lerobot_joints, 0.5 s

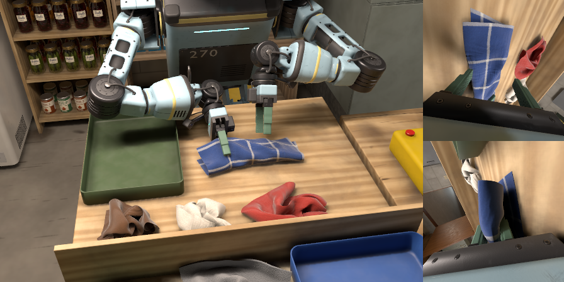R joints 105 23 -107 126 -1 -98 15, 507 -41 35, 93 9 -36, -36 0 -93, 22. L joints 102 30 -74 131 47 -101 -2, 469 71 79, 56 -10 -82, 83 0 56, 88. Torso joints 368. Base. Camera 1441 -201 832, -78 10 -62, 14 99 -1
{"right_j1.pos": 105.4, "right_j2.pos": 22.8, "right_j3.pos": -106.6, "right_j4.pos": 126.1, "right_j5.pos": -1.3, "right_j6.pos": -97.5, "right_j7.pos": 15.0, "right_grip.pos": 20, "left_j1.pos": 102.3, "left_j2.pos": 29.7, "left_j3.pos": -74.3, "left_j4.pos": 130.6, "left_j5.pos": 47.1, "left_j6.pos": -100.7, "left_j7.pos": -2.1, "left_grip.pos": 80, "t1.pos": 368.1, "forward.pos": 0.0, "left.pos": 0.0, "turn_left.pos": 0.0}

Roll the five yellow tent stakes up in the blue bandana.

{"right_j1.pos": 105.4, "right_j2.pos": 22.8, "right_j3.pos": -106.6, "right_j4.pos": 126.0, "right_j5.pos": -1.3, "right_j6.pos": -97.5, "right_j7.pos": 15.0, "right_grip.pos": 16, "left_j1.pos": 104.3, "left_j2.pos": 26.7, "left_j3.pos": -67.4, "left_j4.pos": 113.0, "left_j5.pos": 71.1, "left_j6.pos": -101.4, "left_j7.pos": -11.4, "left_grip.pos": 80, "t1.pos": 368.8, "forward.pos": -0.1, "left.pos": 0.0, "turn_left.pos": 0.0}
